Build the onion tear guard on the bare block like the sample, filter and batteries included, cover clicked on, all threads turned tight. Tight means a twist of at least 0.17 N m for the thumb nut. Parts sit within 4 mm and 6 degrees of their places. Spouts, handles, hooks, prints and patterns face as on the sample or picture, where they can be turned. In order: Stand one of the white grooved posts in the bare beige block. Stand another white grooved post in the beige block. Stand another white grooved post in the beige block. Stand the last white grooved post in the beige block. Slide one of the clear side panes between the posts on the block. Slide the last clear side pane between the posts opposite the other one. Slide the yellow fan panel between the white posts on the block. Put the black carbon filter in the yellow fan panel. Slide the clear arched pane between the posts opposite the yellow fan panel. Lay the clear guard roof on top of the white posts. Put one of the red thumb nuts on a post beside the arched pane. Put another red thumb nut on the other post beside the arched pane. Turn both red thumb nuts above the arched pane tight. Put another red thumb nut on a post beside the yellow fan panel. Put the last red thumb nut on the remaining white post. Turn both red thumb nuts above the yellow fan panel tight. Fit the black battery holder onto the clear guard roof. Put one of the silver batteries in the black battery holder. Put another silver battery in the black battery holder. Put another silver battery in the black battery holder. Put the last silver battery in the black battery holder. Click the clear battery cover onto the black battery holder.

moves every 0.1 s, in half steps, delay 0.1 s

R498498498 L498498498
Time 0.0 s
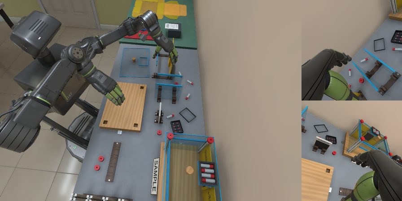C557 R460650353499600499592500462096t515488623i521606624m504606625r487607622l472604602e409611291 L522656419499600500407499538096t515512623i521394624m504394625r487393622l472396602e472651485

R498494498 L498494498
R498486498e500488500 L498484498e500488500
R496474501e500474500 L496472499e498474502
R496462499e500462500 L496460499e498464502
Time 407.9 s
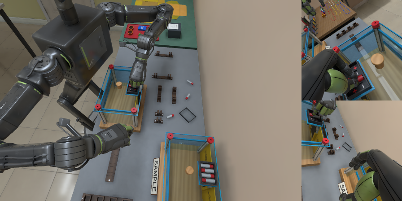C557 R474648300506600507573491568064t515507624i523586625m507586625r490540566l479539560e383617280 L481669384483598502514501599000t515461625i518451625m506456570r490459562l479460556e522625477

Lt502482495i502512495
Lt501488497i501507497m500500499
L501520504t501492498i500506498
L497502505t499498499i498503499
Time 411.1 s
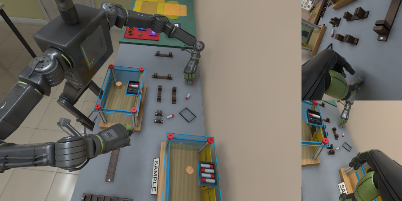C557 R475648300505600507573492568064t515507624i523586625m507586625r490540566l479539560e383617280 L572716438520597484560501580012t515472625i515434625m506456574r490460566l479460559e514645487

hold
L498498502500500500500
Lt501501500i500498500
L500500500
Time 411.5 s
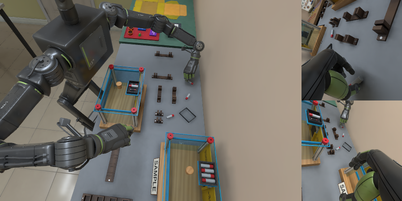C557 R474648300505600507573491568064t515507624i523586625m507586625r490540566l479539560e383617280 L572716438520597484561500579012t515472625i515434625m506456574r490460566l479460559e514645487

L500504500t500501500
L500508500
L500510500
L498510500
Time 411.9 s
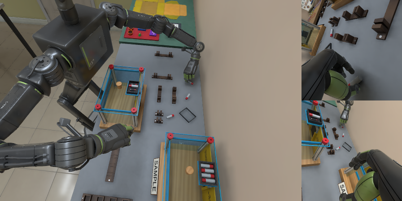C557 R474648300505600507573491568064t515507624i523586625m507586625r490540566l479539560e383617280 L572717438520597484561500579014t515473625i515433625m506456574r490460566l479460559e515646486

L498508500
L498508502
L498510502
L498510502
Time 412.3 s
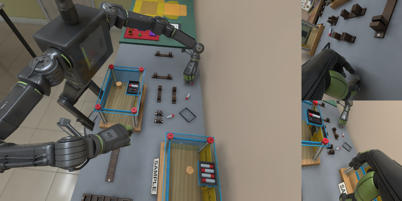C557 R474648300505600507573491568064t515507624i523586625m507586625r490540566l479539560e383617280 L572720438520597484561500579014t515473625i515433625m506456574r490460566l479460559e515647484

L498508500
L498498500
hold
Li499500500
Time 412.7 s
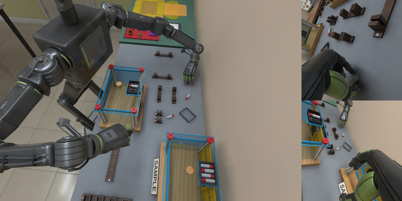C557 R474648300506600507573491568064t515507624i523586625m507586625r490540566l479539560e383617280 L572721438520597484561500579014t515473624i515433625m506456574r490460566l479460559e515647484

hold
hold
Lt500501500
Lt500495500i500505500
hold
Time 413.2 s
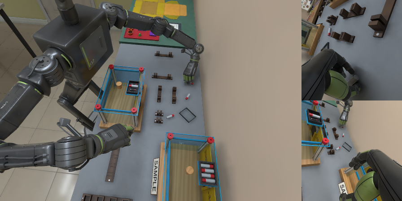C557 R474648300505600507573491568064t515507624i523586625m507586625r490540566l479539560e383617280 L572721438520597484561500579014t515473624i515433625m507456574r490460566l479460559e515647484

Lt500495500i500505500
Lt501495500i501505500
Lt500495500i500505500
Lt500495500i501506500
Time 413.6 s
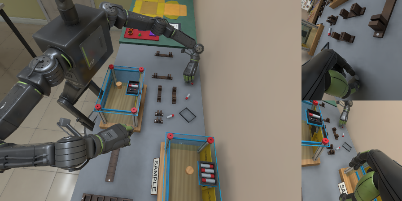C557 R474648300505600507573491568064t515507624i523586625m507586625r490540566l479539560e383617280 L572720438520597484561500579004t515467625i515439626m507456574r490460566l479460559e515647484

Lt500499500i501503500
Lt501495498i501506498m500500499r500500499
Lt501490496i502511496m500500497r500500497l500500498
Lt501486495i502513495
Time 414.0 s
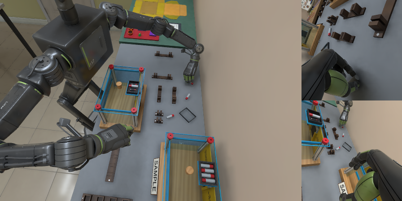C557 R474648300506600507573491568064t515507624i523586625m507586625r490540566l479539560e383617280 L572720438520597484561500579003t515466625i516441626m506456574r490460566l479460559e515647484

Lm500500497r500500497l501500497
Lm500500497r500500497
Lm500500497r500500497l501499498
Lm500500497r500500497l500500498
hold
L498492502t502487496m500500497r500499497l500500498
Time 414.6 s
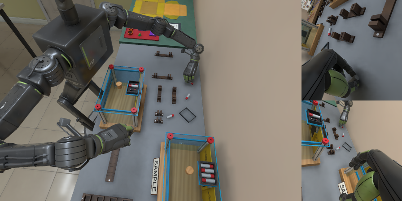C557 R474648300505600507573491568064t515507624i523586625m507586625r490540566l479539560e383617280 L572720438520597484561500579001t515465624i516442625m507456569r490460560l479460555e515647484

L498470502
L496444499500498502500m500500497l500499498
L482420490501494504500m500500497r499499498l500499498
L465408481503490506500
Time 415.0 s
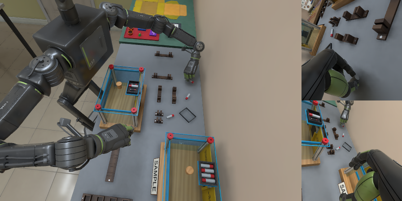C557 R475648300505600507573492568064t515507624i523586625m507586625r490540566l479539560e383617280 L572715438520597484560501580001t515465624i516442625m507456565r491459558l479460553e514645487

L447412469503486506500e486458557
L432426459503486508500m500499499r500498499l500499499e483462549
L423438452501486508500e484470541
L418446451501488508500
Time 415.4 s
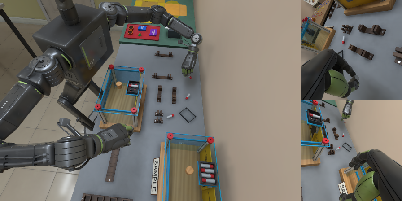C557 R474648300505600507573491568064t515507624i523586625m507586625r490540566l479539560e383617280 L562697432517598488553501585001t515465624i516442625m507455563r490458556l478459551e511636499

L414454450501488508500
L412456448501486508500
L412458448503486508500
L412456450503486508500
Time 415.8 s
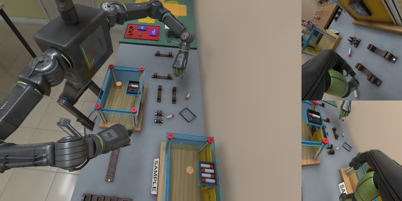C557 R474648300505600507573491568064t515507624i523586625m507586625r490540566l479539560e383618280 L544687421513599492544502590002t515465624i516442625m507455563r490457556l478458551e508632505

L412456448501486510500
L414458448501488508500e512484486
L414458448501488508500e517480479
L412458450503486508500
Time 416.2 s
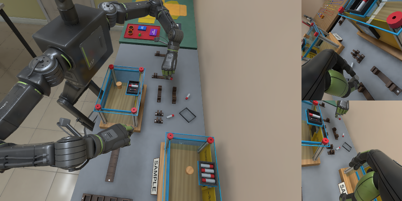C557 R474648300505600507573491568064t515507624i523586625m507586625r490540566l479539560e383617280 L525678409509599495535502594002t515465624i516442625m507455563r490457556l478458551e509629504

L412458450503486508500
L414458450501486508500
L414458450501486510500
L414458450501486510500
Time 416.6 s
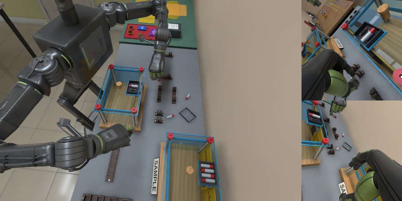C557 R474648300505600507573492568064t515507624i523586625m507586625r490540566l479539560e383618280 L509671399505600498527501596002t515465624i516442625m507455563r490457556l478458551e514625497

L412460450503486508500
L412464452503486508500
L417474453503486508500
L430486461501488506500e516480417
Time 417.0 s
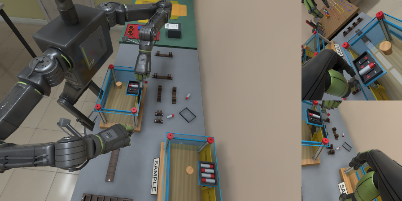C557 R474648300505600507573492568064t515507624i523586625m507586625r490540566l479539560e383618280 L488662387499600500516500599002t515465624i516442625m507455563r490457556l478458551e521622480

L452502475501492504500e510492444
L474512490501494504500
L490510497
hold
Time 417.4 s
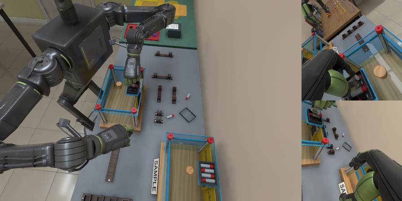C557 R474648299505600507573491568064t515507624i523586625m507586625r490540566l479539560e383617280 L477662380495600501509499600002t515465624i516442625m507455563r490457556l478458551e524620468

hold
hold
L498508502499500496500
L496518503499500494500
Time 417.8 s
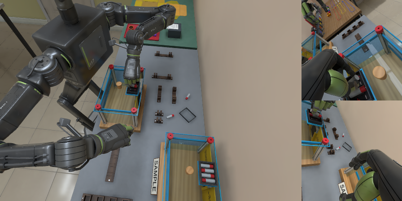C557 R474648300505600507573491568064t515507624i523586625m507586625r490540566l479539560e383617280 L477662380495600501509499600002t515465624i516442625m507455563r490457556l478458551e524621467

L497520505499500494500
L501518504
L507512503
L508506501
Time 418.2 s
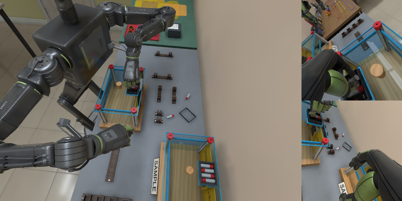C557 R474648299505600507573491568064t515507624i523586625m507586625r490540566l479539560e383617280 L477666380498600501509499600002t515465624i516442625m507455563r490457556l478458551e524623466

L506502501
hold
hold
hold
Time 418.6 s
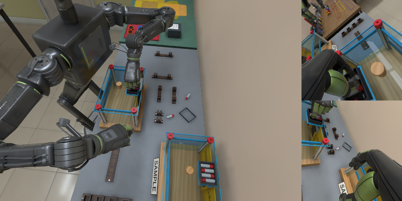C557 R474648300506600507573491568064t515507624i523586625m507586625r490540566l479539560e383617280 L478667380498600501509499600002t516465624i516442625m507455563r490457556l478458551e524624467

Lt500494498i501506498
Lt499500500i500501500
Lt500502500i500498500
Lt500504500i500496500
Lt500504500
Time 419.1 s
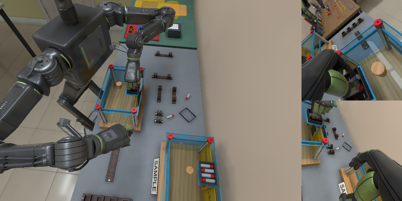C557 R474648299505600507573491568064t515507624i523586625m507586625r490540566l479539560e383617280 L478667380498600501509499600003t516466624i516441626m507455563r490457556l478458551e524624467

Li499497500m500500502r500501501l500501501
Lt499502500m500499503r500501502
Lm500499503l500501501
Lm500502506r500501506l501503503
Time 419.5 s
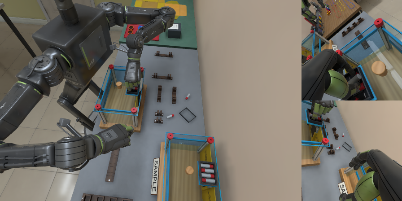C557 R474648300506600507573491568064t515507624i523586625m507586625r490540566l479539560e383617280 L478667380498600501509499600009t516470624i515436626m507455564r490458557l478459551e524624467

L500498502m499501504l501502505
Lm499500504r500501503l501501503
L500496502m500500502r500500502l501500502
L499494504m500500502r500500502l500500502
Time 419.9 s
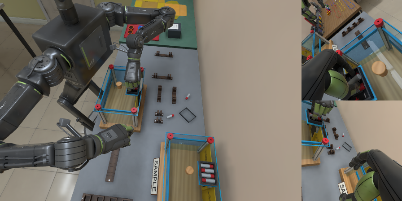C557 R474648299505600507573491568064t515507624i523586625m507586625r490540566l479539560e383617280 L479667380498600501509499600009t516470624i515436626m506455569r490459562l478461556e524624467

Lt499500500m500500502l500500502
Lm500500502r500500502l500500502
Lm500500502r500500502
Ll500500502
L498500502t500496500i500506500m500501502r500501501
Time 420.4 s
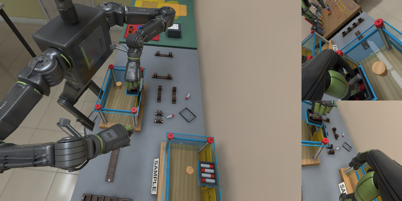C557 R474648300506600507573491568064t515507624i523586625m507586625r490540566l479539560e383617280 L479667380498600501509499600009t515470624i515436626m506456573r490459565l479461559e524623467

L498502502
Lt500496500i501506500
Lt500496500i501505500
Lt500496500i500501499
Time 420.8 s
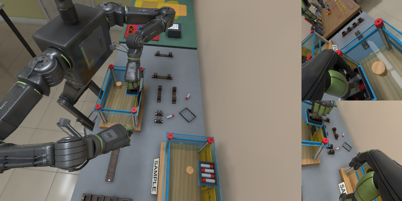C557 R474648299505600507573491568064t515507624i523586625m507586625r490540566l479539560e383617280 L478667380498600501509499600002t515466624i516442626m506457575r490460566l478461560e524624467

Lt500499500i500503499
Lt500495498i501508497m500500499r500500499l501500499
Lt501494498i502509498m500500497r500500497l501499498
Lt501493498l501500497
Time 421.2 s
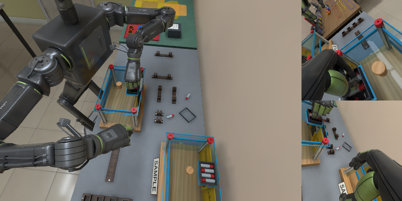C557 R474648300505600507573491568064t515507624i523586625m507586625r490540566l479539560e383617280 L478667380498600501509499600000t515465624i516443626m506457574r490460566l478461560e524624467

Li501507498m500500497r500500497
L500500502m500500497l500500498
Lm500500497r500499498
L503500504l500499499
hold
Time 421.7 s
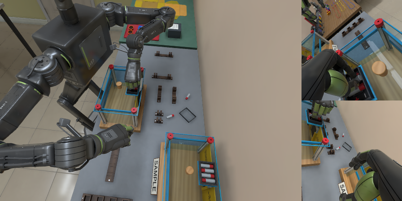C557 R474648300506600507573491568064t515507624i523586625m507586625r490540566l479539560e383617280 L479667380498600501509499600000t515465624i516445626m506457569r490460562l479461556e524624467

L500498502
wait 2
Lt500496499i500503499
Lt499500500i500499500
L500500502t500502500i500497500
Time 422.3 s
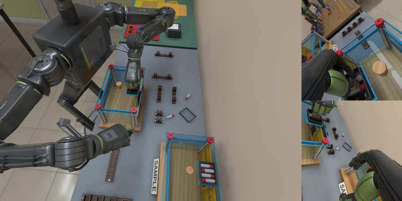C557 R474648300505600507573491568064t515507624i523586625m507586625r490540566l479539560e383617280 L479667380498600501509499600000t515465624i516445625m506457569r490459561l479460555e524624467

Lt500504500i500496500
Lt500507500i499492500m500500501r500500501l500500501
Lt500507500m500500502r500500502l500500502
L499498504t500503500m500500502l500501503
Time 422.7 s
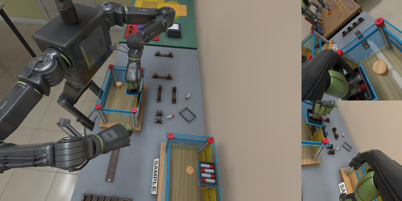C557 R474648300505600507573491568064t515507624i523586625m507586625r490540566l479539560e383617280 L479667379498600501509499600005t515468624i516441625m506457569r490459561l479460556e524624467

Lm500500502r500500502
Lt500498500m500500502r500500502
Lm500500502l500500501
L500496502m500500502r500500502
Lm500500502
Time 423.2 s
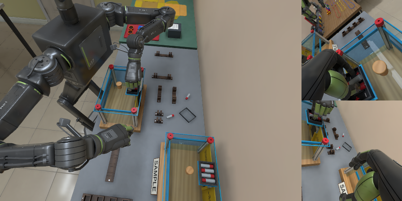C557 R474648300506600507573491568064t515507624i523586625m507586625r490540566l479539560e383617280 L479667380498600501509499600009t515471624i515436625m507457572r490459565l478461559e524624468

L500496502
L498496502
hold
hold
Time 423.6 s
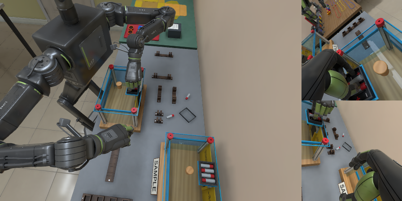C557 R474648299505600507573491568064t515507624i523586625m507586625r490540566l479539560e383617280 L479667380498600501509499600009t515470624i515436625m507457574r490459566l478461559e524623468

hold
L498500502t499495500i500505500
L496502503
Li501505500
Lt501496500i501505500
Lt501501500i501505500
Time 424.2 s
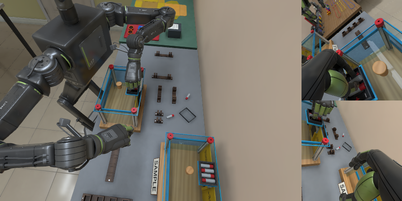C557 R474648299505600507573491568064t515507624i523586625m507586625r490540566l479539560e383617280 L479667379498600501509499600002t514466624i516441626m507457574r490459566l478461559e524624467

Li500505500
Lt500498499i500502499
Lt501493498i501506497m500500499r500500499
L501500504t501491498i501507497m500500497r500500497l501500498
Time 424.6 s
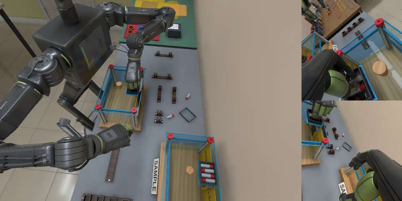C557 R474648299506600507573491568064t515507624i523586625m507586625r490540566l479539560e383617280 L479667379498600501509499600001t515466624i516445626m507457574r490459566l478461559e524624467

Li501506498
L503498504m500500497r499500497l501500497
Lt500496499m500500497r499500497
Ll500499498
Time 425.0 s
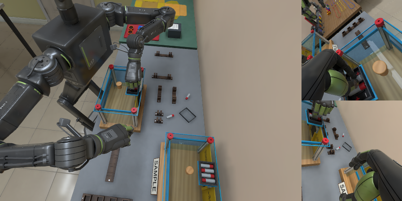C557 R474648300506600507573491568064t515507624i523586625m507586625r490540566l479539560e383617280 L479667380498600501509499600000t516461623i517448624m507457571r490459563l479461557e524624468

L500500502t500496499m500500498r500499498
hold
hold
hold
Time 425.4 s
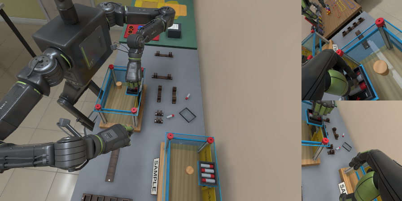C557 R474648299506600507573491568064t515507624i523586625m507586625r490540566l479539560e383617280 L480667380498600501509499600000t516461623i517449624m507457568r490459560l479460555e524624468

Lt500499500i500499500m500500501r500500501l500500501
L500500502t500505501i499493501m500501503r500501503l500501502
Lt499509501i498489501m500500505r500501505l500501504
Lt499509501i498489501m499500505r500501505l501501503
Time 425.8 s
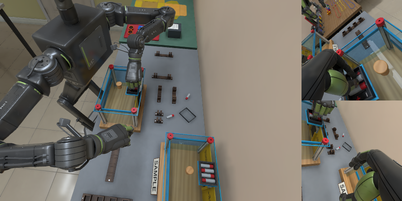C557 R474648300506600507573491568064t515507624i523586625m507586625r490540566l479539560e383617280 L480667379498600501509499600000t516463624i516445625m507457570r490459562l478461556e524624468

Lt499507500m500500502r500500502
Lt500503500i500497500m500500501r500500501l500500501
Lt500502500l500500501
Lt501500500
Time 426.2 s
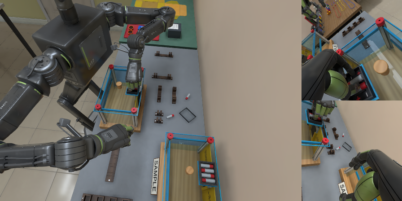C557 R474648300505600507573491568064t515507624i523586625m507586625r490540566l479539560e383617280 L480667379498600501509499600010t515471624i515436625m507457574r490460566l479461560e524624468

Lt500499500
L500498502
L500496502
L500494502
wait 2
L499498504
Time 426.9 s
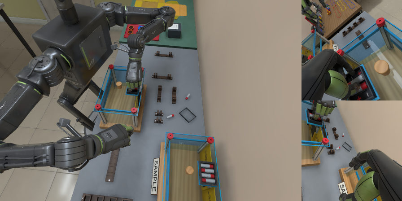C557 R474648299506600507573491568064t515507624i523586625m507586625r490540566l479539560e383617280 L480667379498600501509499600009t515470624i516436625m507457574r490460566l479461560e524623468

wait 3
L502496502t500495500i500504500
L507494503
L507500503t500495500i500504500
L505508503t500496500i500504500
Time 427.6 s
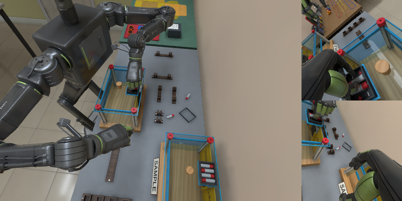C557 R474648299505600507573491568064t515507624i523586625m507586625r490540566l479539560e383617280 L481666379498600501509499600004t515467624i516439625m507457574r490460566l479461560e524623469

L503514504t500496500i501504500
L500516502t500496500i501504500
L500518502t500502500i501504500
L498520502t500495498i501507497m500500499r500500499l500500499
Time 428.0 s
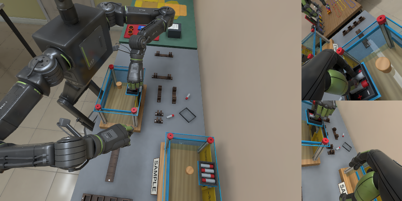C557 R474648300506600507573491568064t515507624i523586625m507586625r490540566l479539560e383617280 L481669380498600501509499600000t516461624i516442626m507457574r490460566l479461560e524625469

L501520504m500500498r500500498l500499498
Lm500500497
L501516504r500499498l501499498
hold
